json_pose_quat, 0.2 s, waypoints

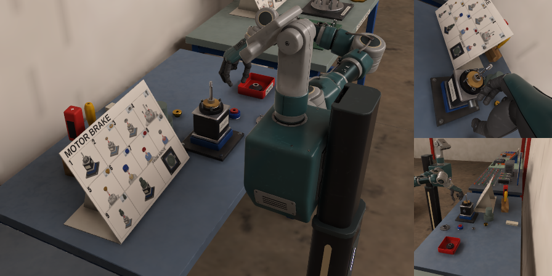R 377 -401 971, 1 1 -100, 70 71 1, 32, tips 15 23 124, 24 70 125, 7 70 125, -10 40 66, -22 39 60. Base. Camera -279 976 1803, 40 -72 -57, -88 -48 -2
{"arm": {"position": [0.377, -0.401, 0.971], "rotation": [0.002, 0.378, 0.926, 0.004], "gripper": 0.032, "thumb": [0.015, 0.023, 0.124], "index": [0.024, 0.070, 0.125], "middle": [0.007, 0.070, 0.125], "ring": [-0.010, 0.040, 0.066], "little": [-0.022, 0.039, 0.060]}, "base": [0.000, 0.000, 0.000]}

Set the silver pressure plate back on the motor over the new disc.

{"arm": {"position": [0.358, -0.434, 0.931], "rotation": [0.004, 0.358, 0.934, 0.002]}}
